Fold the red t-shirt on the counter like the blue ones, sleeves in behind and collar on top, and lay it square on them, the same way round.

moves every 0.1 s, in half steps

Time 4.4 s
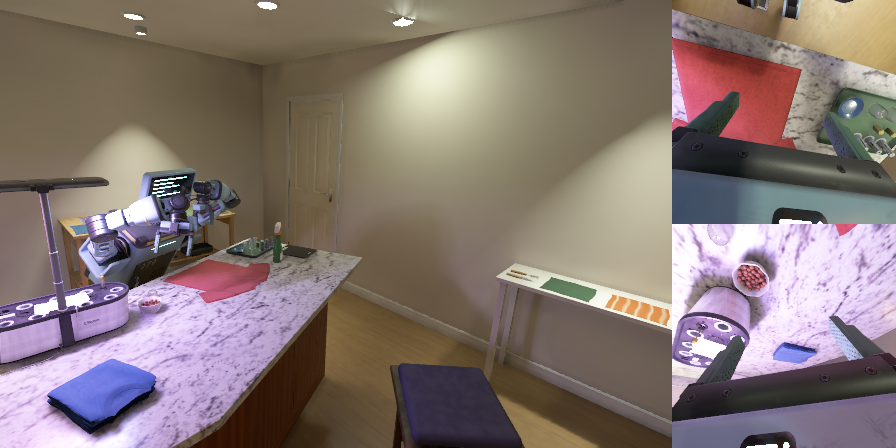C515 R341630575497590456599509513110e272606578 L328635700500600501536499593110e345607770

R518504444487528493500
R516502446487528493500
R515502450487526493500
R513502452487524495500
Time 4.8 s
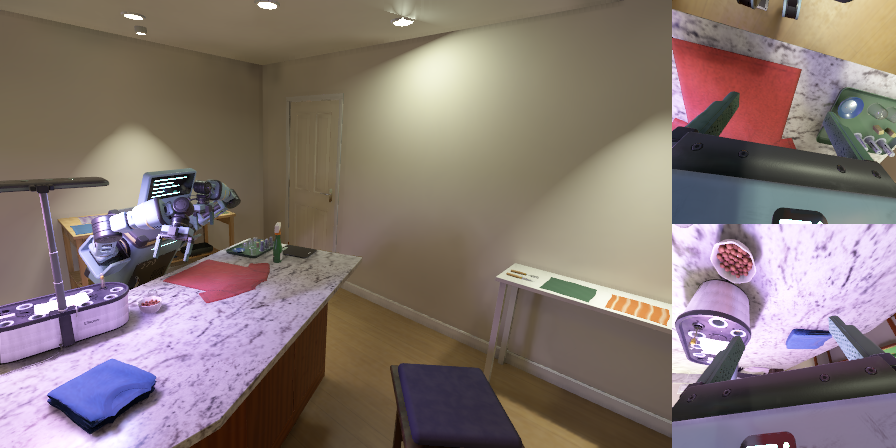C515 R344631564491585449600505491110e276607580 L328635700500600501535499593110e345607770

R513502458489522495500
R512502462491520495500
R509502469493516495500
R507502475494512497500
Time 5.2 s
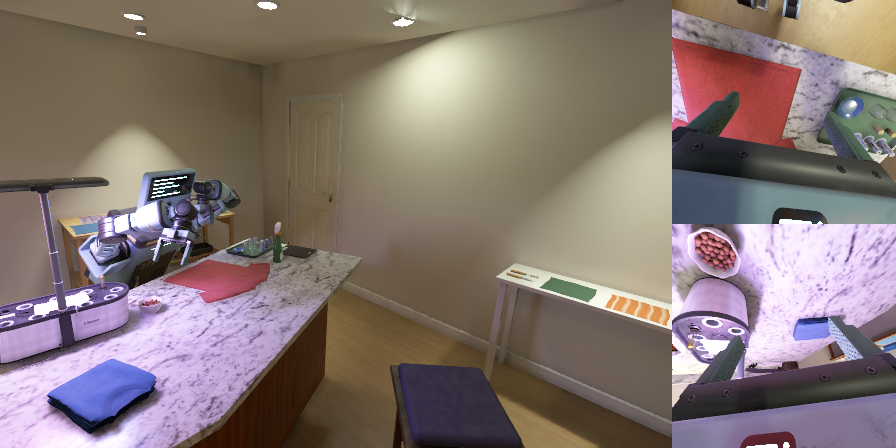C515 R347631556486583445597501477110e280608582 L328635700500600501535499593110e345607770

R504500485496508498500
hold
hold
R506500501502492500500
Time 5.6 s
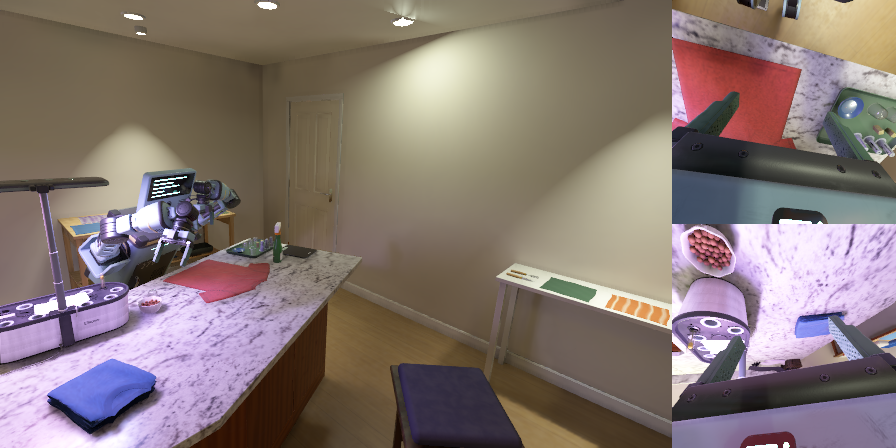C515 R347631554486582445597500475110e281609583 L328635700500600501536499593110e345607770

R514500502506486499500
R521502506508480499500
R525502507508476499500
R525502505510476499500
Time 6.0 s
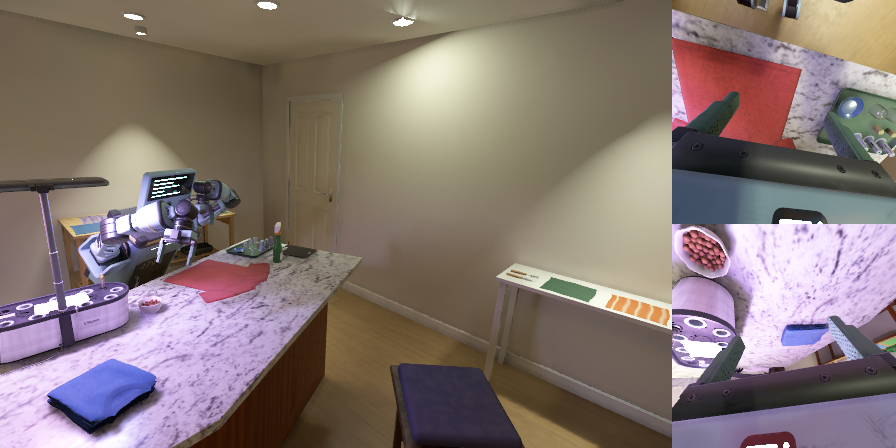C515 R352631556495585448600501491110e281609582 L328635700500600501536499593110e345607770

R523502506510476499500
R521500506508478499500
R517500504506484499500
R508500503504492500500
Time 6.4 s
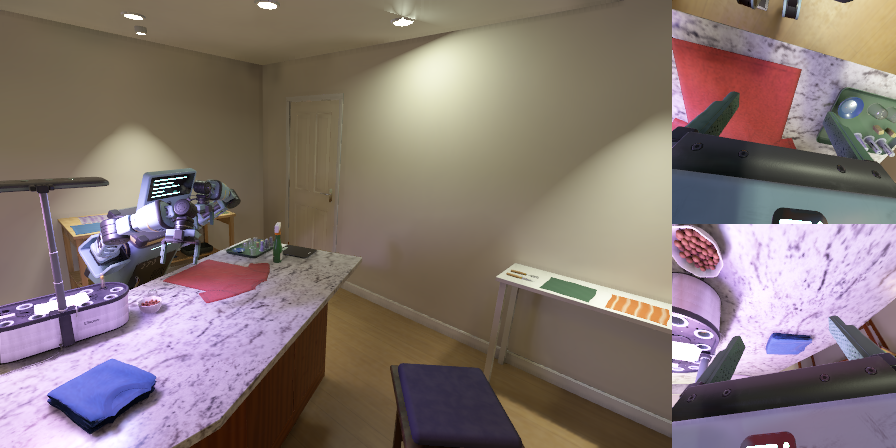C515 R356631557502588453600500505110e282610582 L328635700500600501536499593110e345607770

hold
hold
R502502504500492500495 L497506490500500500495
R505504509500486500490 L494512481500500500490
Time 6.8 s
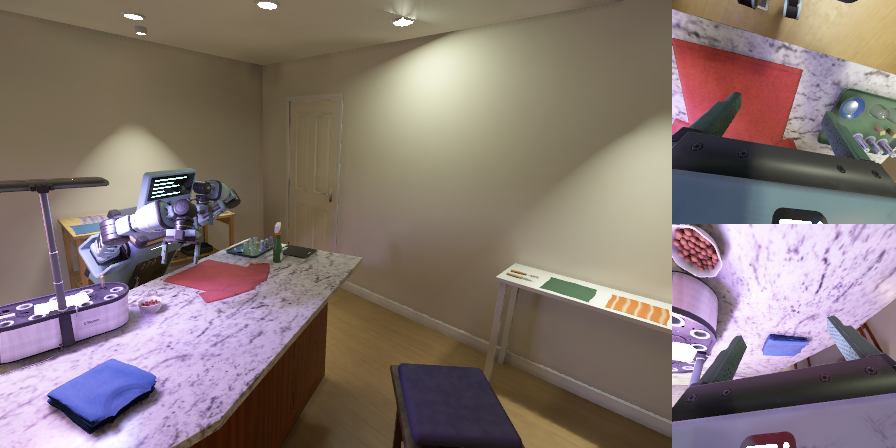C515 R356632558505588453600500510100e282610582 L328636699500600501536499593100e345607769

R508504513500482500500 L493518471
R510506515500478500495 L490520467500500500495
R510506519500474500500 L490524463
R510506521500470500495 L487526459500500500495
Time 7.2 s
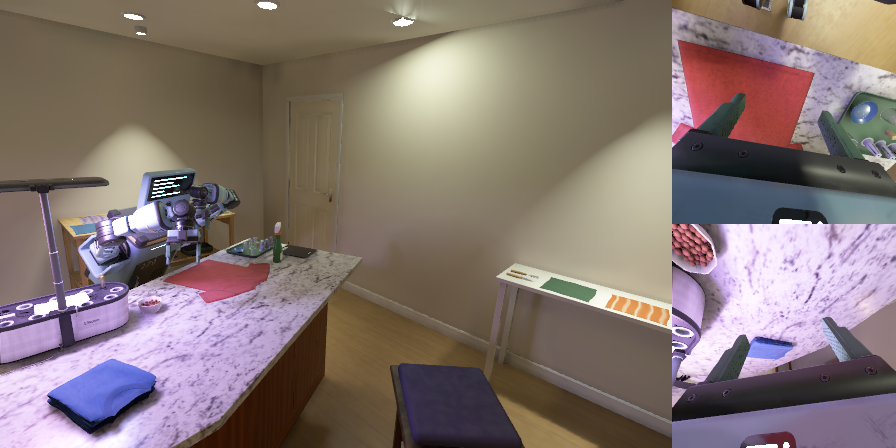C515 R359633561513588455596500527090e280610580 L326641691500600501536499593090e347607763

R513508523500468500500e485498490 L487526455
R513508525500468500495 L487528451498500500495
R513508525502466500500 L487532451
R515510527502464500495 L486532449500500500495
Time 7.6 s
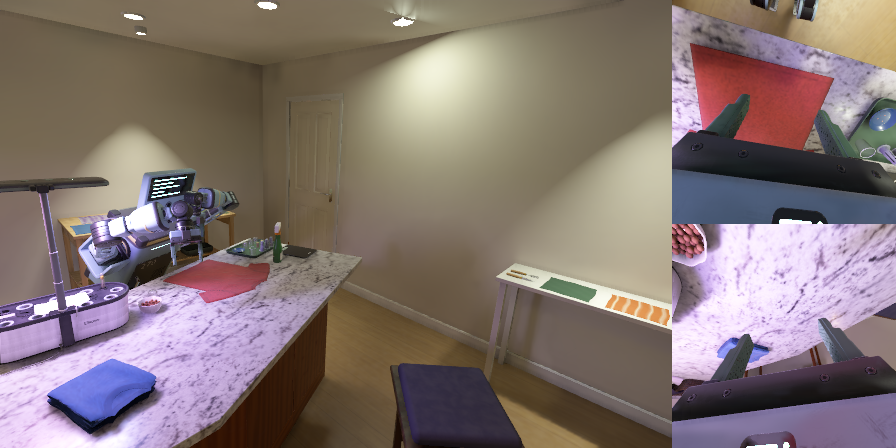C515 R361634566523588459588500548085e276611577 L323646682500600501535500593085e348608753

R515510527500464500500 L486530447e497496452
R513510527500466500495 L486530449498500500495
R511508527500466500500 L487530451
R511508527500466500495e500520486 L487530451500500500495
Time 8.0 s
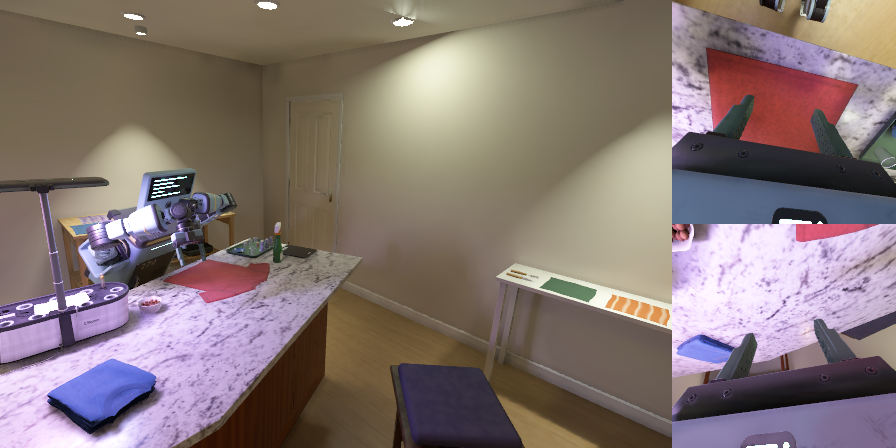C515 R364636573534588467569500572070e275613574 L319654669500600500535500593070e347608742

R511508525500468500500e502524486 L487528453
R511510523502472500495 L487526457498500500495
R510506521502474500500 L490524463
R508504519500476500495 L490522467500500500495
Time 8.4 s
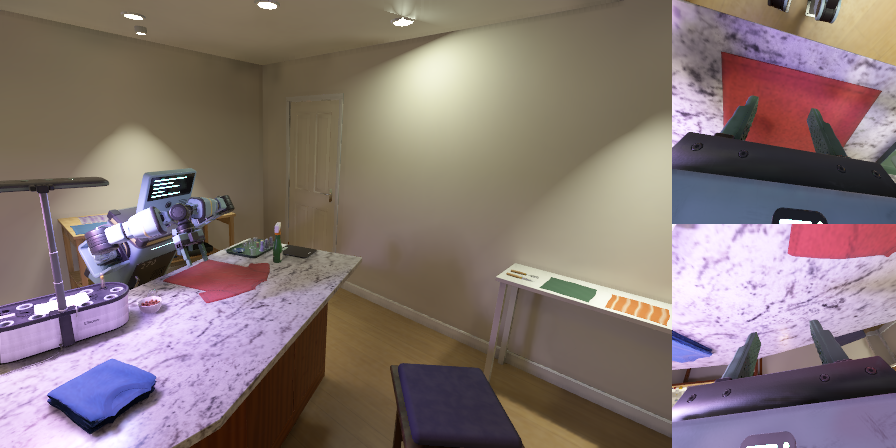C515 R367638578540588476552500586060e275617572 L316660660500600500535500594060e346610733

R508504517500480500500 L491518471
R505506511500484500500 L493514477
R503504508 L497508488
R500500502500498500500
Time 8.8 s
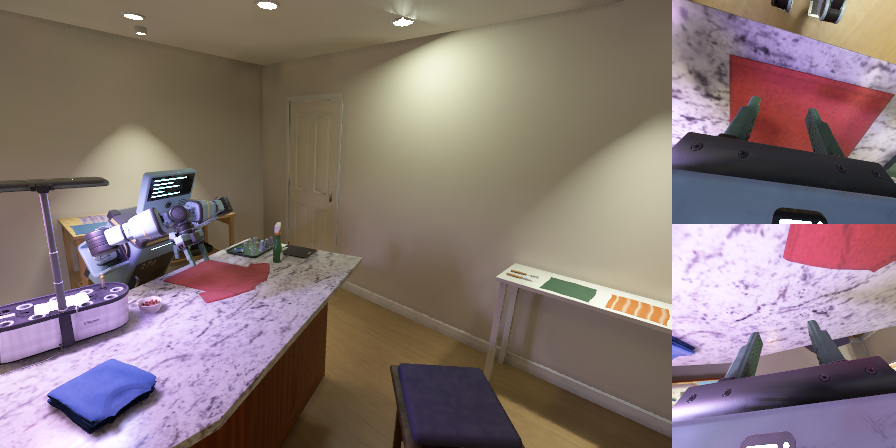C515 R368639580542588480543500590060e275618571 L315662656500600501535499593060e345611727

R500498502 L500500500
hold
R500502500500500502497 L500500498500500500497
R500516504503498506500 L497506492
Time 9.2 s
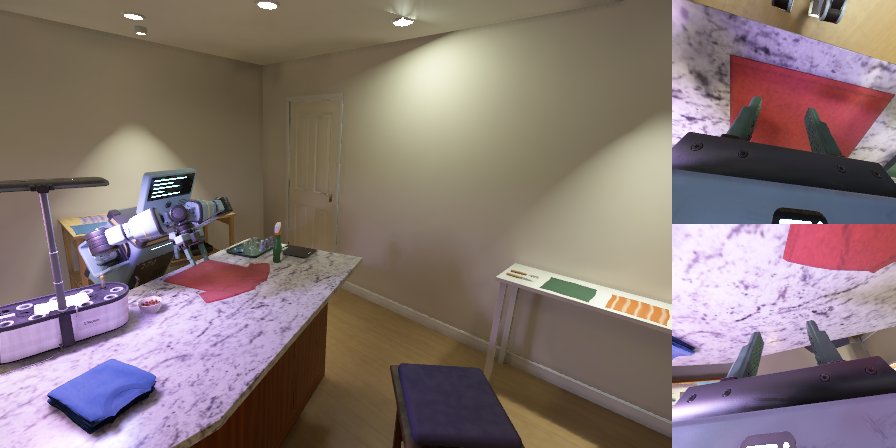C515 R368639580542589480543500590057e275618571 L315662656500600500535500593057e345611727

R501530510505498509497 L492512485500500500497
R502540514506498513500 L490516479
R502548516506496517500 L487518475
R504552518508496519500 L487520475
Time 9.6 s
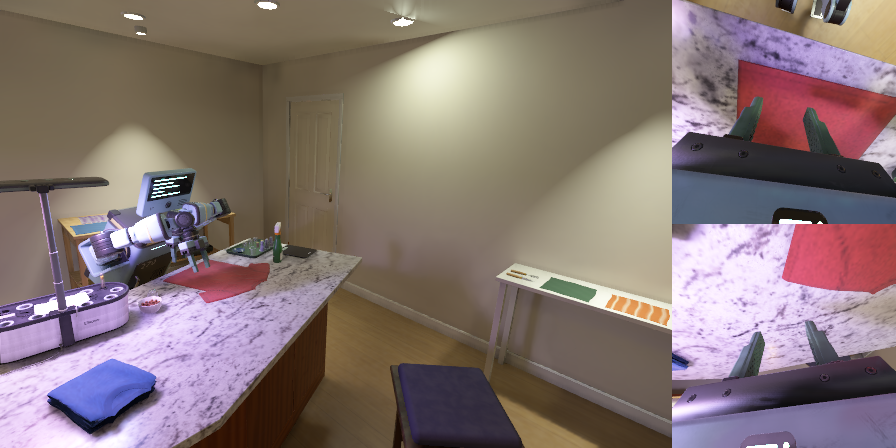C515 R368649583532594485541500591054e279620572 L312666651500600501535499594054e344613722

R504554518508496519495 L487522473498500500495
R502556518508496519500 L487522471e489504473
R500558520508496519497 L485524472500500500497
R500556518508496519500 L485524473
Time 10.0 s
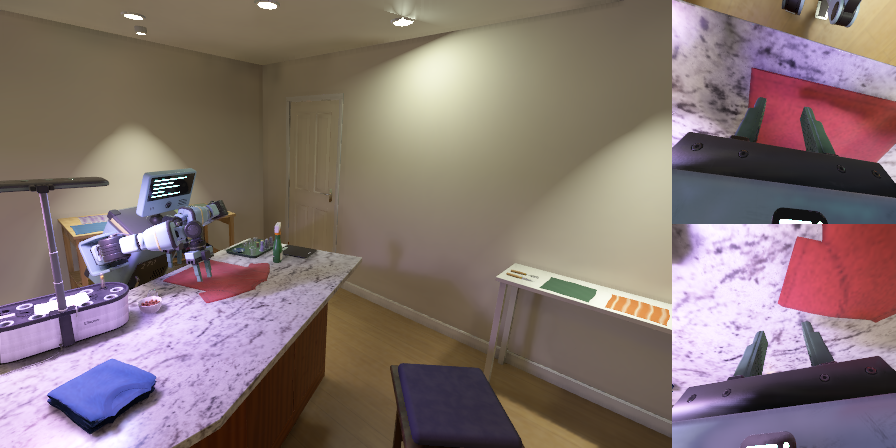C515 R369661588518598492538500593046e285625575 L309671645500600500535500594046e342614716

R502554518508496519497 L487524475500500500497
R502552516506496517500 L487524477
R502548514506496513497 L490522481500500500497
R501542510505498509500e515514508 L490522485
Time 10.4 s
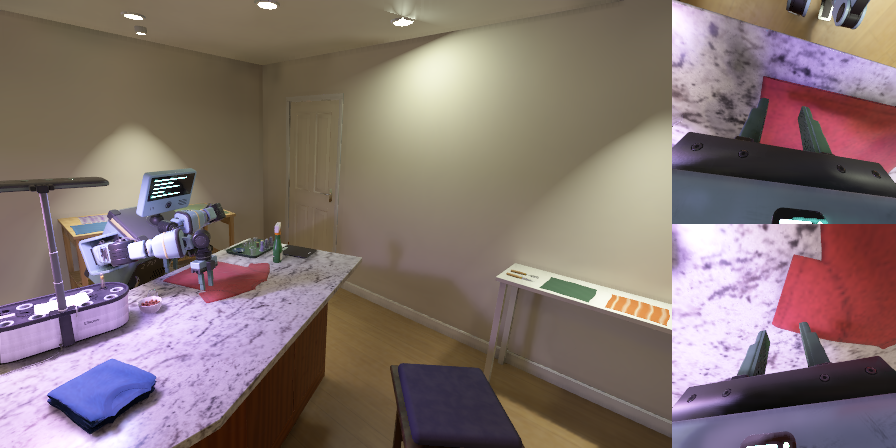C515 R369673591506600498535500594040e290630578 L307676640500600501535500594040e340617711

R501536508503500508500 L493520489
R501530506501500506500 L495518492
R500528504502500504500 L498518496
R500528502502500504500 L498518498
